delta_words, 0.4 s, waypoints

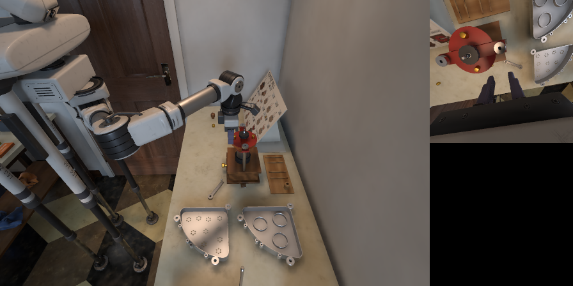R 33 524 608, -1 100 -1, 0 -1 -100, 30. Base. Camera 786, -3 67 74, 100 5 0

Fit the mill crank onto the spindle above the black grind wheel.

R left 38 down 76 near 35 ccw 27 B500500500
